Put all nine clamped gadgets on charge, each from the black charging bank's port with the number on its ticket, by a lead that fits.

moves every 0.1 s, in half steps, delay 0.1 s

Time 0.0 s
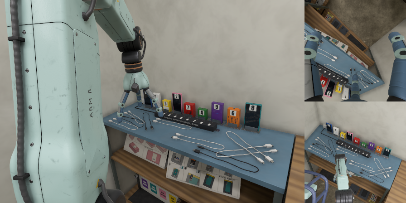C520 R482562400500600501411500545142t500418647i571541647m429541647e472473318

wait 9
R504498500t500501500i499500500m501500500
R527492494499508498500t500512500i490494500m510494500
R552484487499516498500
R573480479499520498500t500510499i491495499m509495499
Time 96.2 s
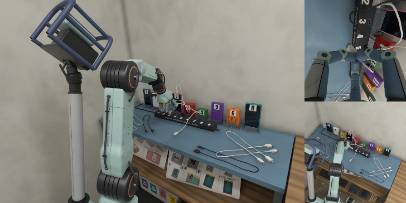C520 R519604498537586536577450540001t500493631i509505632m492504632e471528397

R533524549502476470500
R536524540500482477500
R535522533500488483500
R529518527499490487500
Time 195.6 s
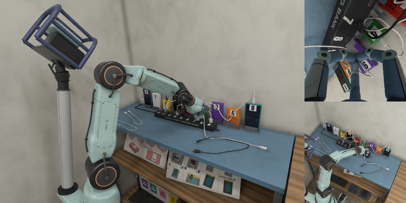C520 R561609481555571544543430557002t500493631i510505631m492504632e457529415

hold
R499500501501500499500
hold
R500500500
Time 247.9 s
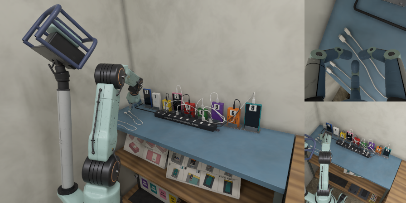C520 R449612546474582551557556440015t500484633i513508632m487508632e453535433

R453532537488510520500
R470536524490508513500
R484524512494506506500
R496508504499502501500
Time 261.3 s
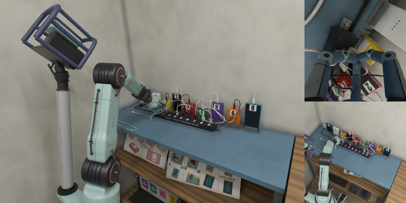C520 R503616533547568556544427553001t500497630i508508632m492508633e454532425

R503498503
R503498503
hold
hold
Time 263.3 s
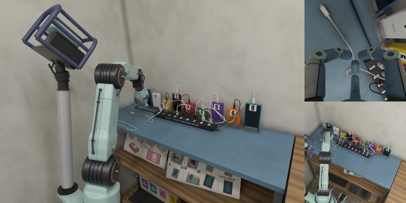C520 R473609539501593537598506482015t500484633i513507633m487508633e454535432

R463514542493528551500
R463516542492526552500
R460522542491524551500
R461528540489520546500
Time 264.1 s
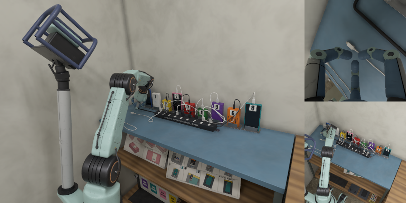C520 R458619553457585530570553452015t500484633i513507633m487508633e461549453

hold
hold
R493508504500496500500
R486518505500492500500
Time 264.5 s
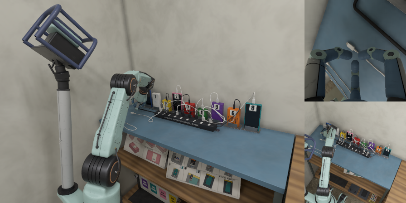C520 R458619553456585530570553452015t500484633i513507633m487508633e461549453

R479526507500490500500
R479526507500490500500
R480526505500492500500
R483526505500492500500
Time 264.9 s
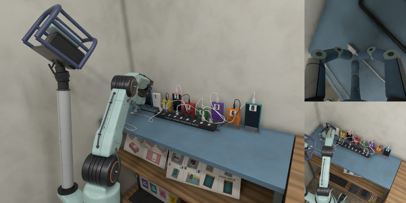C520 R453625554454585526573553457015t500484633i513507633m487508633e461552457

R490520504
R496514501
R500510500
R500508500
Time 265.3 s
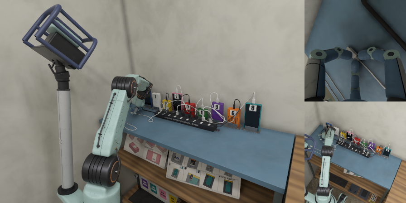C520 R452628555453585525574553459015t500484633i513507633m487508633e460553458

R501506499
hold
R500502500
Ri500502500m500501500
Rt500505500i496499500m505498500
R499506499
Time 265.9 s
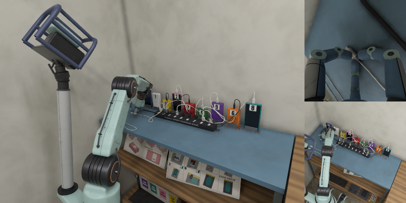C520 R452629555453585525574553459014t500485633i513507632m487507633e461554458

R497510500t500505500i496498500
Rt500505500i496498500m505498500
Rt500505500i496499500m504498500
Rt500501499i498500499m502499498
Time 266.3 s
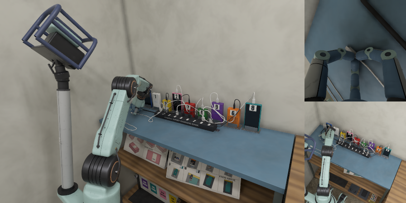C520 R452629555454585526574553459005t500490633i510504633m491505633e461554458

R499510501t500502497i495498496m505498495
hold
Rt500502499i495499497
hold
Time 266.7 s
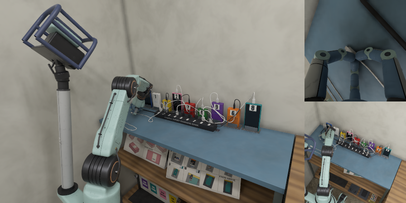C520 R452630555454585526574553459003t500492631i510503632m491504632e461554458

hold
hold
hold
R496500501
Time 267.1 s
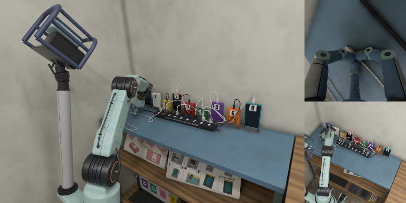C520 R452630555454585526574553459003t500492631i510503632m491503632e461554458

R496494501
R499480501
R500468500
R500462500t500501500
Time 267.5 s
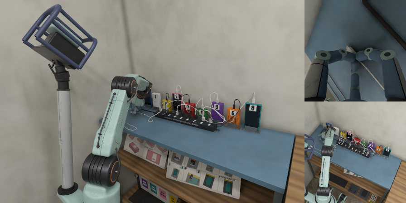C520 R452626555453585525574553459002t500492631i509504632m491504632e460553457

R500462500
R500474500
Rm505498497
hold
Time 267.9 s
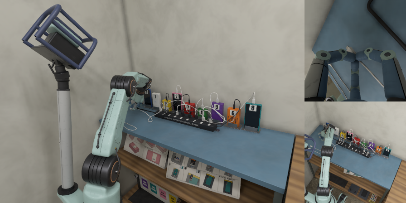C520 R452620555453585526574553459002t500492631i509504632m491504632e460552456

hold
R501478499504496496500
R504452499509492489500
R516434496516486476500
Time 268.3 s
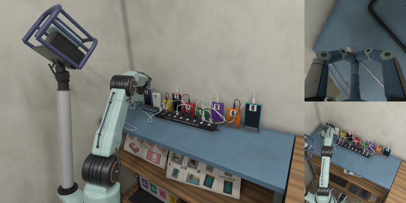C520 R452617555455585526576552462002t500492631i509504632m491504632e460551456

R528432495522480462500
R541434491523474452500
R547440488524472447500
R548448490521470447500
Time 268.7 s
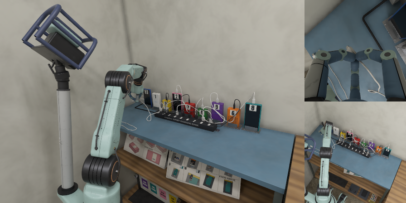C520 R461602553479591536595528485002t500492631i509504632m491504632e456542446

R548450490518468444500
R545452489515468444500
R543456489511468445500
R547456491509466444500
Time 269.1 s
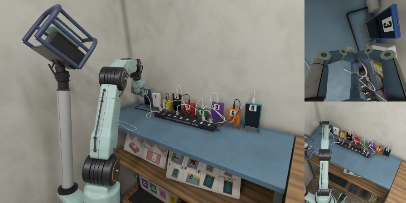C520 R472591551507589545599487510002t500492631i509504632m491504632e453537438

R550458497507466444500
R554464504502468442500
R556474515500470442500
R556492529497470445500
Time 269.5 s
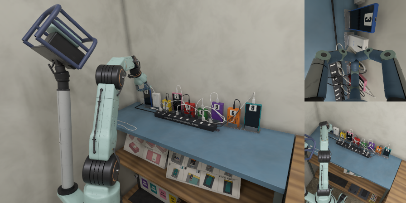C520 R482584551529581551583452530002t500492631i509504632m491504632e452535434

R552510539494474450500
R545520543492478457500
R537522542492482466500
R532520536493486473500
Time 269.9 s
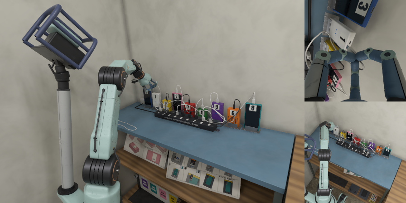C520 R493585560545571554555430546002t500492631i509504632m491504632e453538439

R525518529495492480500
R514510517499496490500
hold
hold
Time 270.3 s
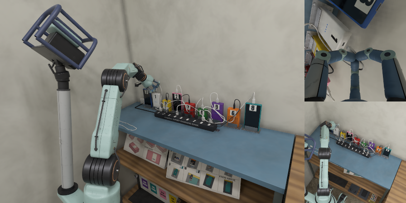C520 R498588565550567555543426551002t500492631i509504632m491504632e454541445

hold
R496504499499500501500
R493506496497500503500
R492506497497500503500
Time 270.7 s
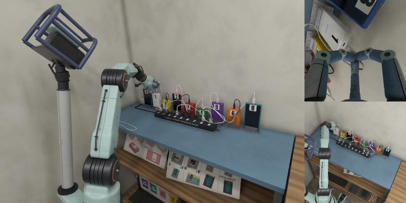C520 R497589565550568554544427552002t500492631i509504632m491504632e454541445

R493506496499500504500
R499506499
R506504500
R508504503
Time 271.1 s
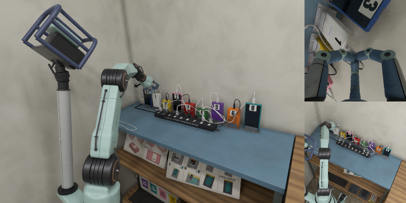C520 R497590564548569554545428552002t500492631i509504632m491504632e454541445

R508506503
R504506501
R500508500
R497510500
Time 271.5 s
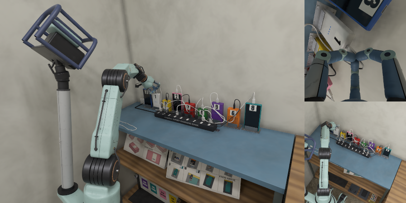C520 R498591564548569554545428552002t500493631i509505632m491504632e454542445

R497512500
R499512501t500501500
hold
hold
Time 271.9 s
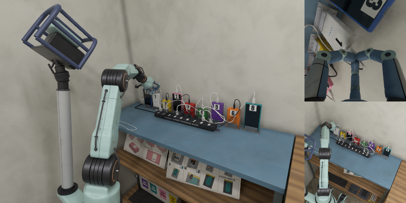C520 R497592564548569554545427552002t500493631i509505632m491505632e454542445

hold
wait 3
R499512501t500501499i494496496m507496496
R499516501t500504497i490494493m510494493
R500520503t500506496i488493491m513493491
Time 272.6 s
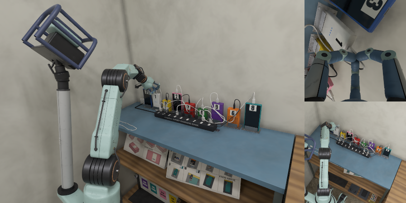C520 R497592564548569554545427552002t500494631i509505632m491505632e454541445

R501524504
R501526504
R500528503m513492491
Ri487492491
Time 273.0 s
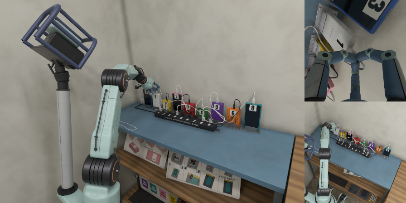C520 R497593564548568555545427552001t500495630i509506632m491506632e454541445

R501526504
R501518504
R501510504
R501504504
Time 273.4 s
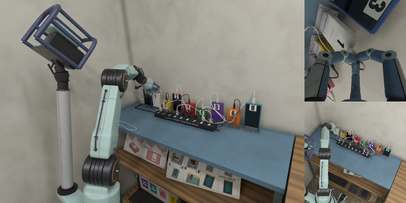C520 R497593564548568555545427552001t500496629i509506632m491506632e454541445

R501500504
R500498503
R500498503t500506496
R500498503
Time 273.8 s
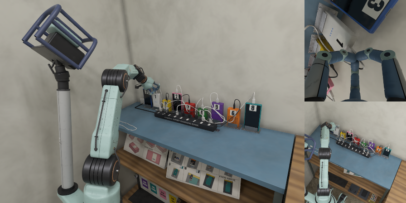C520 R497592564548569554545428552001t500494630i509504633m491504633e454542445

hold
hold
R497492500t500505497i488494491m512494491
R494482494t500499499i495498495m506498495
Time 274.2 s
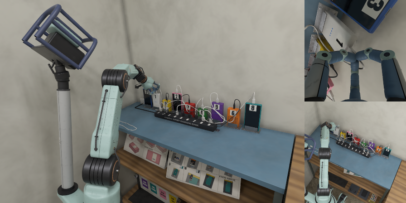C520 R497592564548569554545428552001t500494631i509504633m491504633e454542446

R483470483t500493501i502502498m498502498
R469464466t500491502i505504501m495504500
R458464451
R451466441501502507500i504503501
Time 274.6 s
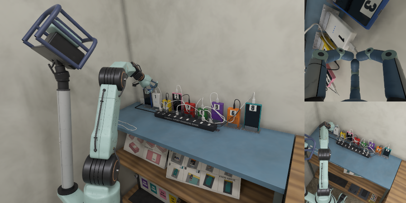C520 R493586559548569554545428552009t500487632i511506632m489506632e453539441

R445472431507506521500i502501500
R438482427511512537500
R436496431513520548500
R432512441512524555500
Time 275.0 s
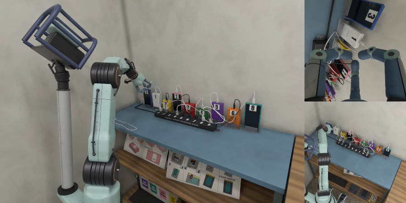C520 R478581543536574556565437542015t500485633i513507632m487507633e450530421

R431524455508526557500
R434534469505528557500
R437538481502530557500
R438538485500530555500
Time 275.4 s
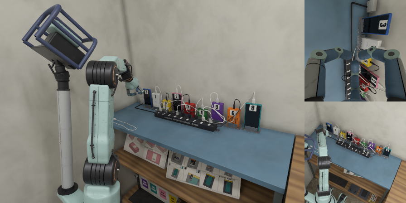C520 R463588535515582555592468523015t500485633i513507632m487507633e450528415

R438538485498532555500
R441538485495532555500
R442538486492532552500
R442536486491532551500
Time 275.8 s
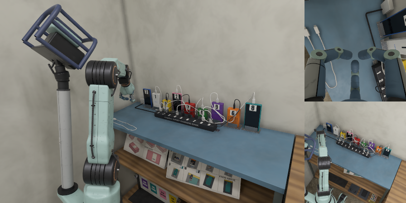C520 R451595532497585552600502502015t500485633i513507632m487507633e450528414

R441538485488534551500
R439540483485534551500
R437542483484532549500
R432544482481532546500
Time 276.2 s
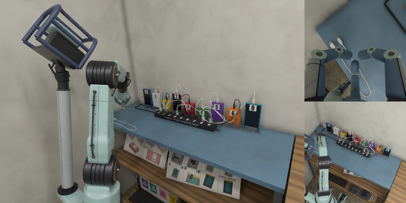C520 R436605529475585547587541473015t500485633i513507632m487507633e450528416

R431548483477530542500
R437550486477526536500
R454546489480518528500
R466542491483512520500
